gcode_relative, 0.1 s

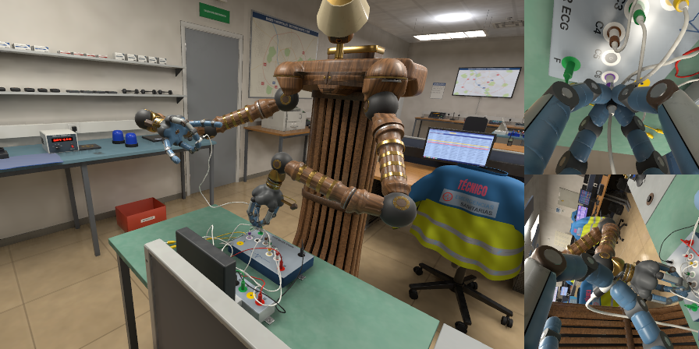R 666 -168 465, -25 95 -18, -40 -28 -88, 4, tips 0 -11 163, 116 0 176, 0 12 163, -116 0 177. L 484 -24 129, 11 -28 -96, 43 88 -20, 6, tips 0 13 178, 13 0 178, 0 -12 178, -13 1 178. Base. Camera 1219 665 661, -70 -65 -30, -69 72 5

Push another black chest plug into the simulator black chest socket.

T1 G91 G1 X0.1 Y8.2 Z-19.7 A0.0 B0.0 C0.0 S0.0
T2 G91 G1 X-0.6 Y0.3 Z-11.0 A0.0 B0.0 C0.0 S0.0
T2 M100 (ring) 1.0 1.3 -1.0
